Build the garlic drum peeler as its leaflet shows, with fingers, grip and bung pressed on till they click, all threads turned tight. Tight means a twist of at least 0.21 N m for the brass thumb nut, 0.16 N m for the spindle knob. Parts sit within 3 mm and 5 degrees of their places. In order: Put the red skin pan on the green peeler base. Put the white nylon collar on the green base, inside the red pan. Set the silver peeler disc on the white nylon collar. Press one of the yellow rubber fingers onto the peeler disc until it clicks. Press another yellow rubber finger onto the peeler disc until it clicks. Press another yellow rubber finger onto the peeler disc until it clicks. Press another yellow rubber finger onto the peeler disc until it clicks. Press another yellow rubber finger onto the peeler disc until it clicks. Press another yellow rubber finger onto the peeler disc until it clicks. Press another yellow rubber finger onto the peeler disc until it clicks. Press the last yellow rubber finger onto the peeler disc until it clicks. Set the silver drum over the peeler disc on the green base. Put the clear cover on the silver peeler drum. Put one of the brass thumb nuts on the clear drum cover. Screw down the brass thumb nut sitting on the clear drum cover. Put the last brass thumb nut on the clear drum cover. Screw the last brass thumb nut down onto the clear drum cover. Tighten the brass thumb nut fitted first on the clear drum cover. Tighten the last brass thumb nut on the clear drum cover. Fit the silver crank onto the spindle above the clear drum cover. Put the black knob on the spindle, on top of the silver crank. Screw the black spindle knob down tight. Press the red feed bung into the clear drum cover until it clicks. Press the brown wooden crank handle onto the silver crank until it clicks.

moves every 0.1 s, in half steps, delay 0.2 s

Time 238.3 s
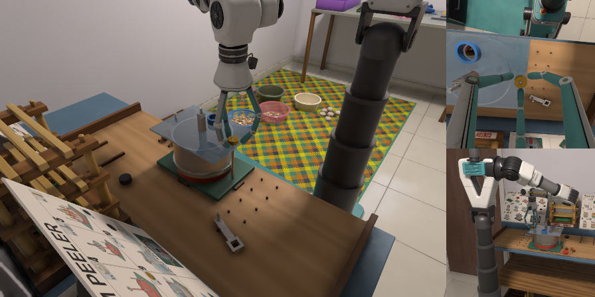C537 R507600389500600500551500414035t500476700i521512700m479512699e485524477

R503502500500346500500
R503502500500346500500
R503500500500346500500
R503500500500346500500
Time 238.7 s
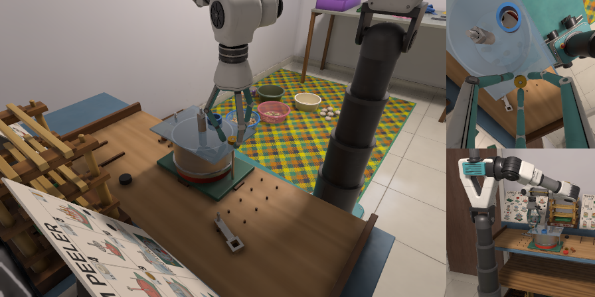C537 R507600389500600500599500484035t500476700i521512700m479512699e483519476

R503500500499346501500e486462499
R503500500499346501500
R503502500500346500500
R504502502500346500500
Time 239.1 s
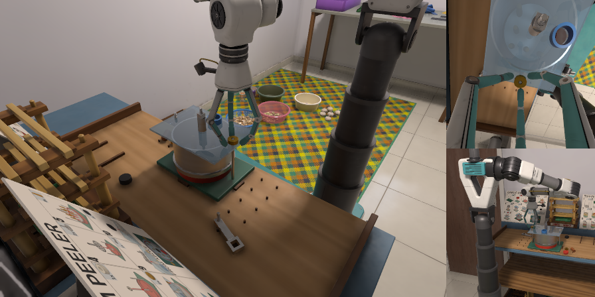C537 R507600389500600500576500565035t500476700i521512700m479512699e481515475

R501502501500352500500t500504500i497498500m502499501
R503500500500384500500t500509500i492496500m506496501
R503500500500422500500t500507500i490494500m510494500
R503500500500458500500t500503499i498499499m502498499
